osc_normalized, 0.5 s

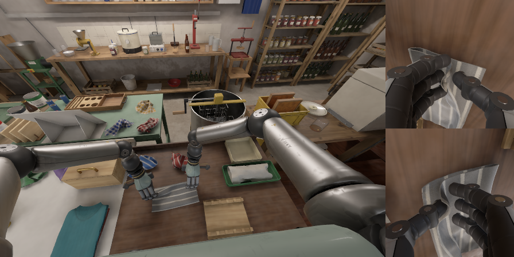R 408 -25 32, -39 15 -91, -92 -12 38, 9, tips 0 -13 144, 23 8 145, 0 14 147, -23 9 146. L 377 183 36, -35 -25 -90, 92 11 -39, 9, tips 0 13 144, 23 -8 146, 0 -14 148, -23 -9 146. Base. Camera 136 -7 776, 68 -8 -73, -11 -99 0

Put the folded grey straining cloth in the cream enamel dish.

[0.000, 0.000, 0.000, 0.000, 0.000, 0.000, 0.62, 0.000, 0.000, 0.006, 0.000, 0.038, 0.002, 0.000, 0.000, 0.000, 0.000, 0.026, 0.002, 0.000, 0.000, 0.000, 0.000, 0.000, 0.000, 0.62, 0.000, 0.001, 0.001, 0.000, -0.037, 0.002, 0.000, 0.000, -0.006, 0.000, -0.021, 0.004, 0.000, 0.000, 0.000]
